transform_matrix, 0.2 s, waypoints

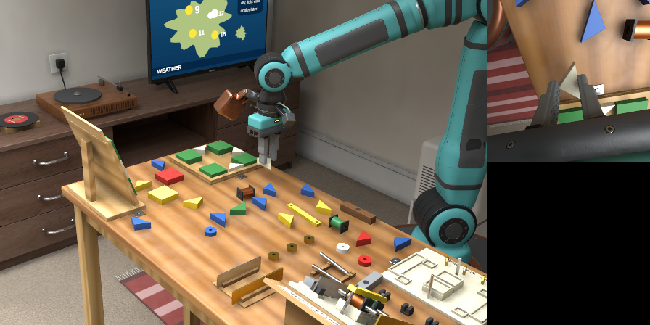R 495 -242 65, 0 0 -100, 99 16 0, 25. Base. Camera 1343 897 702, -51 -75 -42, -83 55 3
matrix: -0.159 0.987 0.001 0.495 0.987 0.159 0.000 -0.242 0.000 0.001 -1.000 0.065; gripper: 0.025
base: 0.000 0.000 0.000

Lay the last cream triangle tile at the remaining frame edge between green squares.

matrix: -0.151 0.989 0.000 0.536 0.989 0.151 0.000 -0.286 0.000 0.000 -1.000 0.080; gripper: 0.015
